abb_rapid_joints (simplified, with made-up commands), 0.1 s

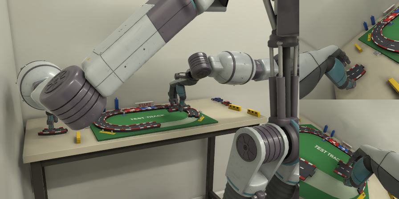R joints 49 25 -86 121 -2 -95 84, 470 88 74, 17 0 -99, 99 4 17, 47, tips 21 22 153, 29 89 155, 5 90 155. L joints -4 50 16 91 63 -56 -21, 526 642 42, 1 -1 -100, -99 14 -1, 67, tips 21 -14 153, 29 -101 155, 6 -101 155. Torso joints 568. Base. Camera -653 627 418, 91 -33 -25, -34 -94 -1
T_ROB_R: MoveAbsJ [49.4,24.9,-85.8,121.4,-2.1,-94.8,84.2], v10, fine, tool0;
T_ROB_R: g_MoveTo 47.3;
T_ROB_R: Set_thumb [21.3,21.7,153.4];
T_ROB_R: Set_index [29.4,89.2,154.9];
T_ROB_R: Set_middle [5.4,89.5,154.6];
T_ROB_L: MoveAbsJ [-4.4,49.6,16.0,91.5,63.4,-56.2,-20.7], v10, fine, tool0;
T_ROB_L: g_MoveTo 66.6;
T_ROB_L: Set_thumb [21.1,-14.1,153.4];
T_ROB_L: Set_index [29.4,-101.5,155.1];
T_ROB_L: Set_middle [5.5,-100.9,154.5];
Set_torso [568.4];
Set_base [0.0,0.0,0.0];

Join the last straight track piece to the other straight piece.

T_ROB_R: MoveAbsJ [47.7,20.0,-88.4,120.6,-5.9,-98.7,85.7], v400, fine, tool0;
T_ROB_R: g_MoveTo 32.3;
T_ROB_R: Set_thumb [22.1,33.1,152.1];
T_ROB_R: Set_index [29.2,81.9,153.5];
T_ROB_R: Set_middle [5.6,84.8,153.4];
T_ROB_L: MoveAbsJ [-4.5,49.6,16.0,91.5,63.2,-56.2,-20.6], v20, fine, tool0;
T_ROB_L: g_MoveTo 67.0;
T_ROB_L: Set_thumb [21.0,-14.3,153.5];
T_ROB_L: Set_index [29.4,-101.7,155.1];
T_ROB_L: Set_middle [5.5,-100.8,154.5];
Set_base [0.0,0.2,0.0];
